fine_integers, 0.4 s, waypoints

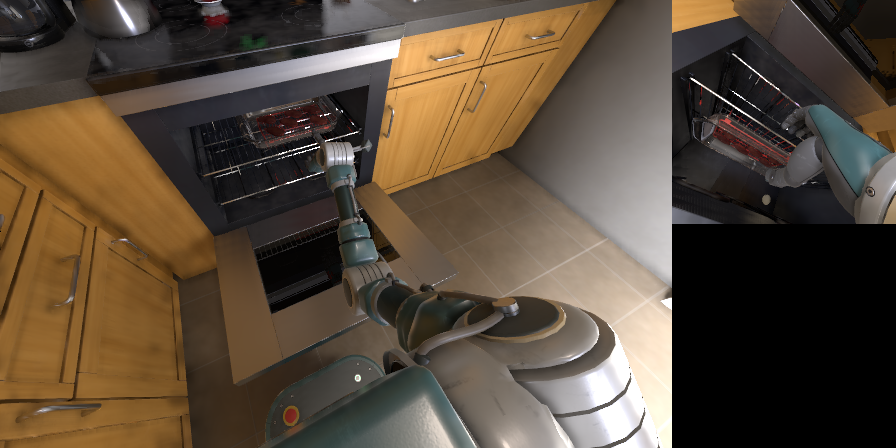R 747 -253 648, 100 -1 0, 0 0 -100, 71, tips 15 4 124, 21 90 125, 4 90 125, -13 91 122, -27 92 108. Base. Head -25 55. Camera 119 -33 1151, 52 -24 -82, -42 -91 0
74746,-25311,64792,-12106,12193,-12192,7127,1511,378,12415,2111,9032,12533,428,8979,12546,-1259,9071,12196,-2725,9215,10794,0,0,0,-4367,9591

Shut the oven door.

59586,-26391,64001,-12248,11261,-12026,7148,1482,440,12394,2116,8985,12535,430,8998,12548,-1263,9054,12196,-2737,9216,10794,-2,-21,-2,-4356,9590
